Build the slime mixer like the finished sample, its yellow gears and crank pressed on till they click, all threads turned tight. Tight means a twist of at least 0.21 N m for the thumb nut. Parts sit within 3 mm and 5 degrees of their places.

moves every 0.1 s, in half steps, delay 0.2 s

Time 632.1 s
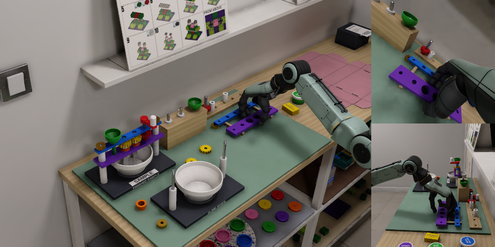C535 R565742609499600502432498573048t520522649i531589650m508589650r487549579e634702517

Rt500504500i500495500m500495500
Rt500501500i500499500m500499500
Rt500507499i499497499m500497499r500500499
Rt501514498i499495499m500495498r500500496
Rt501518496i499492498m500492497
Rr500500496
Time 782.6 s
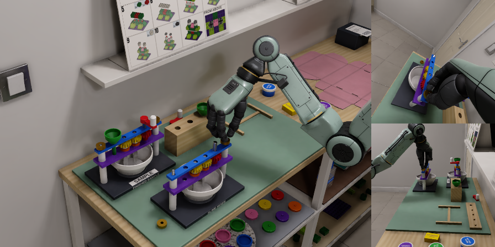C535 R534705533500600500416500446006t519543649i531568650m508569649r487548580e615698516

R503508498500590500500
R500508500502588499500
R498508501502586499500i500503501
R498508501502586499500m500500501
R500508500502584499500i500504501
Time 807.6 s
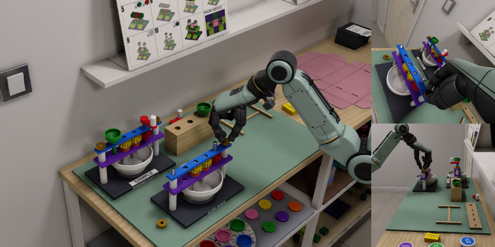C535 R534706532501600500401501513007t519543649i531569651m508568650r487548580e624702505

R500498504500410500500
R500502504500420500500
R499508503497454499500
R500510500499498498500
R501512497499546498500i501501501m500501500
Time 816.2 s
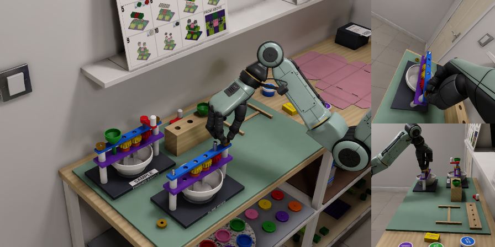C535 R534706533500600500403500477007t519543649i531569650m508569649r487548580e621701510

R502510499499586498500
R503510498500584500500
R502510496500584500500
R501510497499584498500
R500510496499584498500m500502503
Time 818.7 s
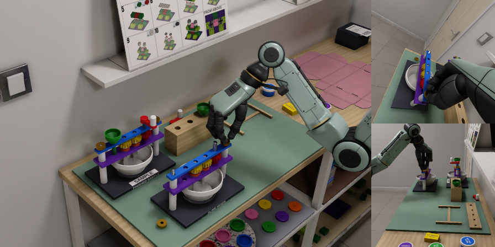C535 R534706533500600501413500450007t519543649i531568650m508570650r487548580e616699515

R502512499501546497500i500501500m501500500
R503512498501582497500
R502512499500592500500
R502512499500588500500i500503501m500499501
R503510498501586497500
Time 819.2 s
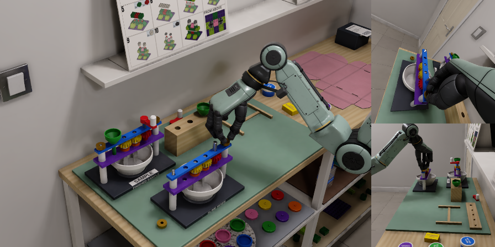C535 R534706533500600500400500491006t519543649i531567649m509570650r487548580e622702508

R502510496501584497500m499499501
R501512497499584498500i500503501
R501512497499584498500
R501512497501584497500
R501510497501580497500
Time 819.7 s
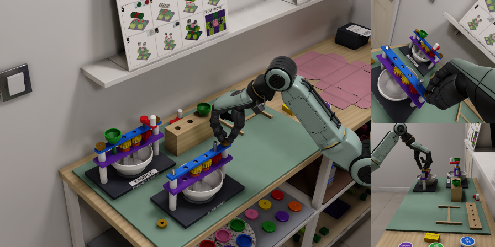C535 R534706533500600499423500564006t519543649i530568649m508569650r487548580e625703501

R499504498499550498500i501504502
R500500500499512498500
R502500499500468500500i502504501
R503500501500434500500m501499500
R502500503500418500500i500500499
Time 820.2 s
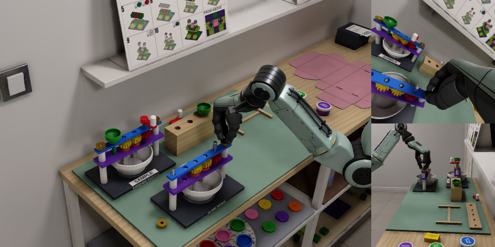C535 R534706532501600500442501581008t519543649i531571651m508569650r487548580e621702499

R502500503498416501500i499498500
R501500502498416501500i499497500m500501500
R499500503499418503500i500498500
R499500503499418503500i500498499
R499500503498416501500m500502500
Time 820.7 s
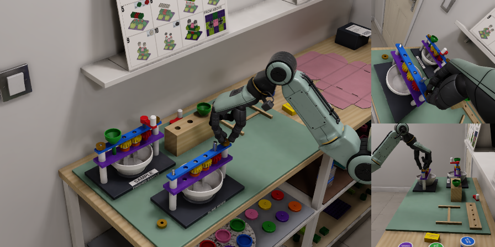C535 R534706533501600500401501516006t519543649i531570651m508568650r487548580e625703505

R499500503500410500500
R498500504500414500500
R499506503497446499500
R501510502497488499500
R503510498499538498500m500500501
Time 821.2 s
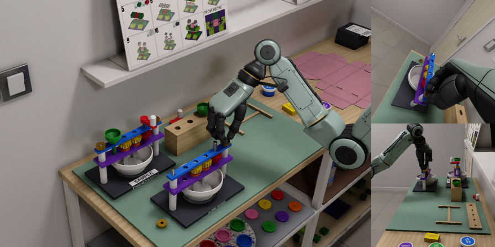C535 R533706533500600500416500446007t519543649i531569650m508569649r487548580e615698515

R503508498501578497500
R503508498501590497500
R503510498499588498500m500500502
R503510498499586498500
R502510496499586498500m500501502
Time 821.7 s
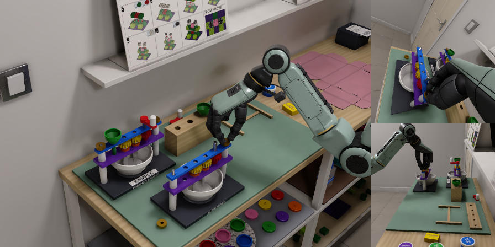C535 R534706533500600500400500503006t519543649i531569650m508568649r487548580e624702506

R502510496501584497500
R502510496501582497500m500502502
R501510497500584500500
R501510497500584500500m500503502
R501504497499558498500
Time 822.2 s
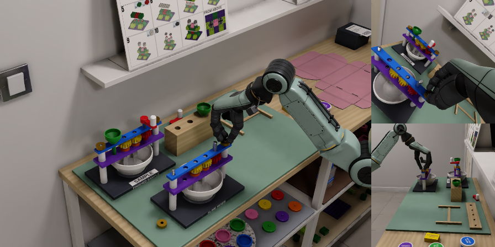C535 R534706533500600500431500573006t519543649i531569650m508567649r487548580e623703500

R501500497499522498500
R502498499500476500500
R503500501500436500500
R504500502500418500500m501503502
R502500503498416501500
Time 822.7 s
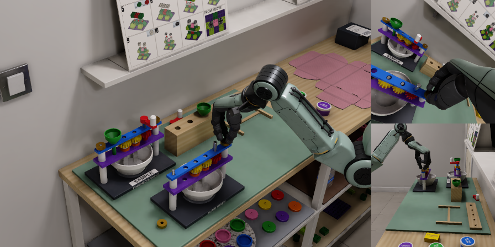C535 R534706532501600500432501574007t519543649i531569650m508568650r487548580e622703500

R499500503498418501500
R499502503498418501500i499498499m500503501
R501502502498416501500
R501502502498416501500
R498502501498412501500
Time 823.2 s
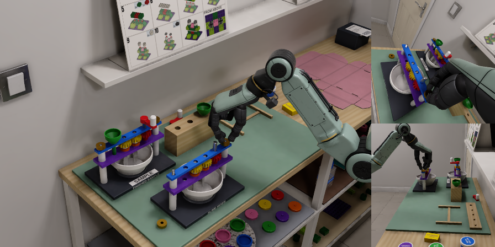C535 R534706533501600500400501503006t519543649i530568650m508569650r487548580e623702507

R497502502500410500500
R498506504500438500500
R498510501m500503501
R502512499499530498500m500503501
R501512497499572498500i501501501
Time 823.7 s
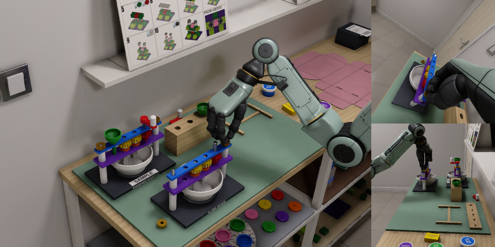C535 R534706533500600501416500445006t519543649i530568649m508568650r487548580e615698515

R501512497499590498500
R502512499499590498500
R502512499501586497500i501504502
R501512497501584497500
R500512500501584497500i501505501m500501501
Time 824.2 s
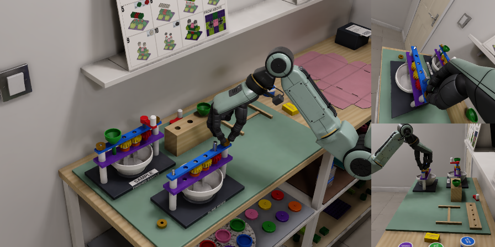C535 R534706533500600500401500516006t519543649i531566649m508570650r487548580e625703505

R500512500499584498500i501506501
R500512500499584498500m500500501
R500512500501586497500i501506502
R502512499501564497500m500499501
R502512499501530497500
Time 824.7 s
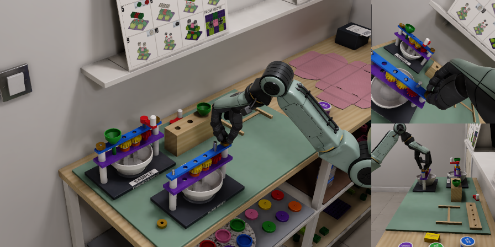C535 R533706532499600499441500581007t519543649i531567649m508570650r487548580e621702499

Ri499499500
Ri499497499
Ri499496499m500500502
R505506497
R503502498
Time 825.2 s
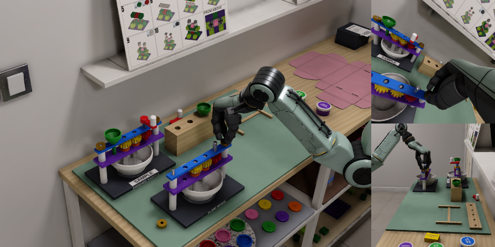C535 R533706533500600500451500587007t519543649i531570650m508569650r487548580e619702499

R504500500498480501500m500499501
R504502500498444501500
R504502500500422500500m500499500
R503502501500416500500
R501502502498416501500
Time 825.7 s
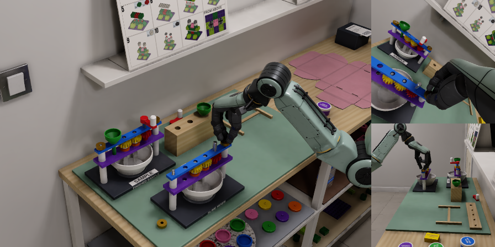C535 R534706532501600500424501565006t519543649i530568650m508568651r487548580e624703500

R499502503498418501500m500501500
R499502503498418501500
R499502503498416501500i501501500m500502500
R499502503500412500500
R499502503500408500500
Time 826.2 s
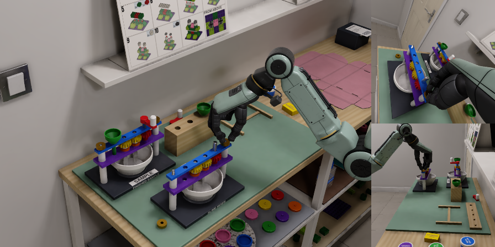C535 R534706533501600500400501491006t519543649i530568650m508568650r487548580e622702508

R498504501497432499500
R500510500497470499500
R502512499499518498500
R503512498501564497500i500501500
R502512496501588497500
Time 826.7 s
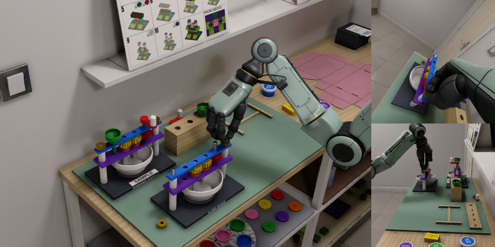C535 R534706533500600500413500451006t519543649i531568650m508569650r487548580e616699515

R502512499501590497500m500499500
R503512501501588497500
R504512502502586499500
R504510500502584499500
R504510500499584498500m499498501
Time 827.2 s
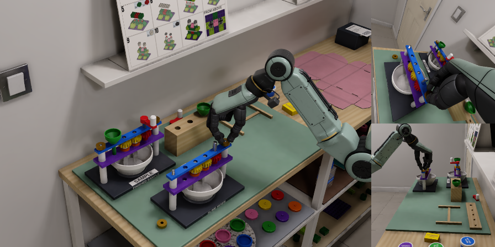C535 R533706532500600500404500528007t519543649i531569650m509570649r487548580e626703503

R506512501499586498500m499497500
R506512501501586497500m499496500
R506510501501570497500m499495500
R507504500499538498500
R510502501498496497500m499494499
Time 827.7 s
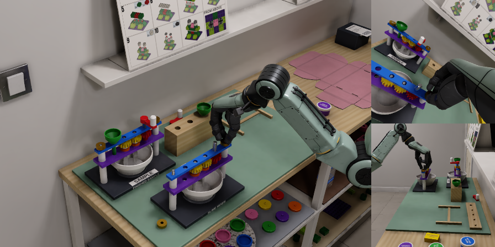C535 R532706532499600500447499585008t519543649i531569650m509571650r487548580e620702499

R510504501499452498500
R508502502500426500500m499496499
R504500502500418500500m500499500
R501500502498416501500i500499500m500501500
R499500503498416501500i499498500m501503501
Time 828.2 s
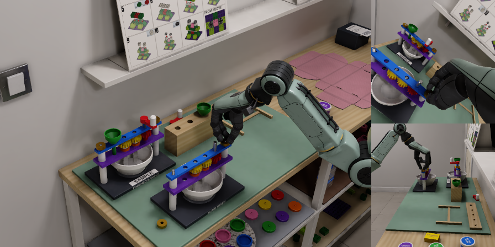C535 R534706532501600500416501554005t519543649i531571650m507565649r487548580e625703501

R499500503499418503500i499498500m501504501
R501498502499418503500i499498500m501505501
R501500502500414500500
R498500504500410500500m500503501
R498502504497424499500
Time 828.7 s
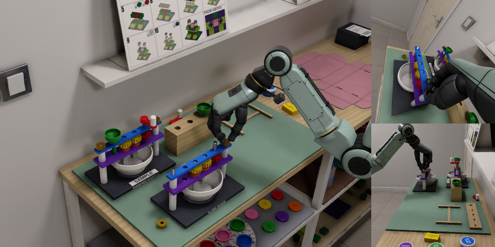C535 R534706533501600501403501477007t519543649i530570651m508568649r487548580e621701510

R499508503497460499500
R503510501500508500500i500498499
R503510498502556499500
R503510498499586498500m500502502
R502510499499592498500i500498499
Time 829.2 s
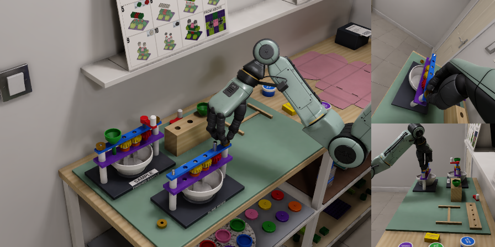C535 R534707533500600501408500461006t519543649i531569650m508569649r487548580e618700513

R503510501499588498500
R504512502501586497500i500501500
R504512502501586497500
R505514504501584497500m499497501
R507514507501584497500m499495500
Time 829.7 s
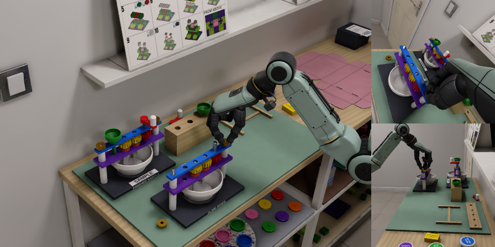C535 R533706532499600500408500539008t519543649i531568649m509573651r487548580e626703502

R504508502499586498500m499493499
R502506499500576500500m500494498
R501502497502544499500i500501501m500493498
R501498497501504497500m500493497
R501498497501460497500m499492496
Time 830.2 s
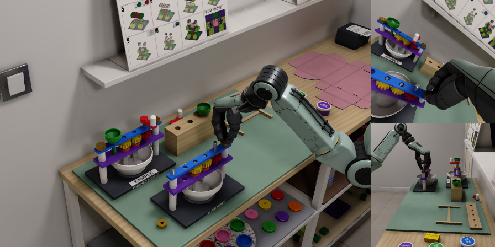C535 R534707533500600499450500587008t518544649i531568650m508572652r487548580e620702499

R503498498500428500500t502500500
R503498498499418503500m499492496
R502500496499416503500m500492496
R501500497500416500500t499500500m500492496
R500500496498416501500t499500500m500492496
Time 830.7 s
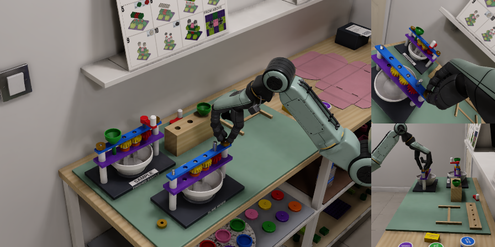C535 R534706533501600500410501543007t520544649i531570651m507570651r487548580e625703502

R501500494498416501500i500498499m500493496
R503500493498414501500
R502500496500410500500i500498499m501500499
R500502500500418500500m501505502
R498506504498454501500m501506503
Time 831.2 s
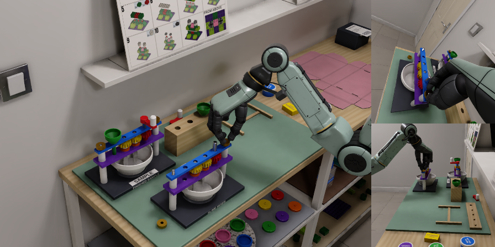C535 R534707533501600501407501464003t519543649i531569650m508563647r487548580e619700512

R499508506497498499500
R501508502499546498500
R502508499501578497500i499500500m500503502
R502510499501588497500m499503502
R501510502502586499500m499502502
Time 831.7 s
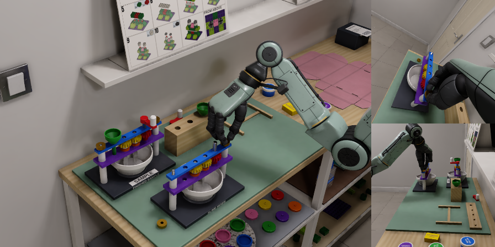C535 R534707533500600500404500473006t519543649i531569650m509569649r487548580e620701511

R502510503500560500500
Ri501500500
R502510503m500501502
Rm500501503
Rt500499500i500501500m500502503
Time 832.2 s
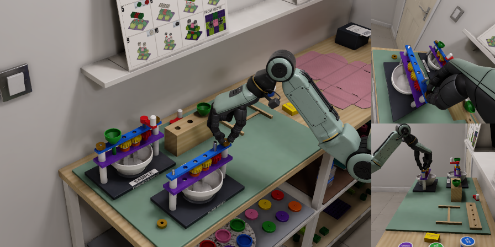C535 R534707532499600500401499514007t519543649i531569650m508569649r487548580e625703505

R504506502t500495500i500505500m500507503
R504502502t500492500i500508500m500512502
R499500503501492497500t500489500i500510500m500517501
R495500503500480500500t500490500i500509500m500519501
R494500502500484500500m500511500
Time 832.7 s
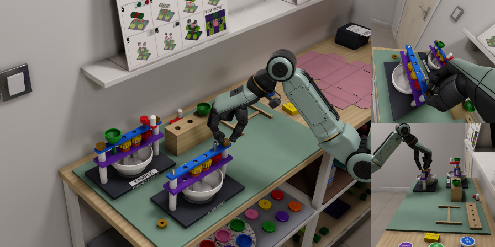C535 R534706533500600500401500511022t519536649i531576650m508578651r487548580e625703505

Ri500503500m500499499
R502500499500498500500m500495499
R502500499m500495499
hold
R498500501500502500500
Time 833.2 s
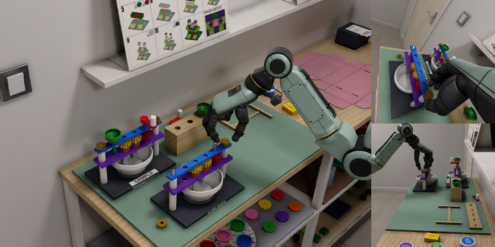C535 R533706533500600500400500503035t519530649i531582650m508584650r487548580e624702506

R500508500499502506500
R502516499501500513500
R504520500500500512500
R503516501
R500510500
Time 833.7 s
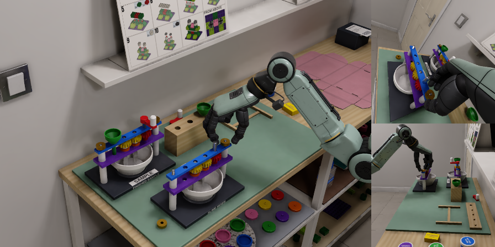C535 R533709533494600500400494503034t519529649i531582650m508583650r487548580e629704504

hold
R500506500
Ri500502501
R500506500502500499500
R500504500
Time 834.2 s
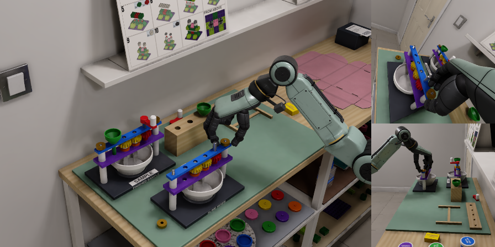C535 R533710533493600500400493503034t519529649i531581649m508583650r487548580e630704504

hold
R501502502
R501502502502500499500i499503501
R500504500
hold
Rt500501500i500499500m500499500
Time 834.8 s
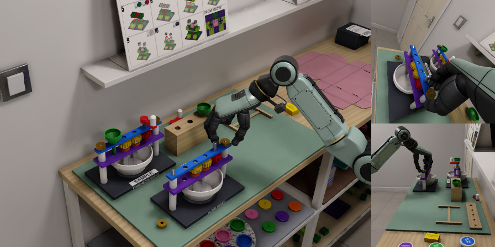C535 R533710533493600501400493503034t519529649i530582650m508583650r487548580e630704503

Rt500505500i501495500m500495500
Ri501494500
Rt500505500i500493500m500495500
Rt501500500i500492499m500495500
Ri500492499m500495500
Ri500492499m500495500
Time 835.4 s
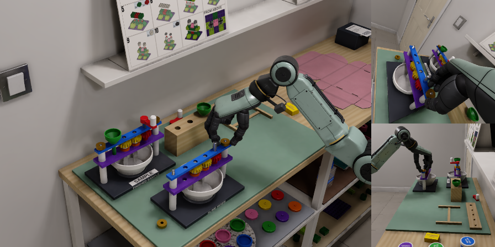C535 R533709533492600501400492503026t519533649i531578651m508578650r487548580e630704503

Rm500498500
Rt500504499i499497499m500498499
Rt501516496i498493497m500494497r500501498
Rt502527491i497488495m499488494r500500496
Rt503531489i497484494m499485493
Rr500500496
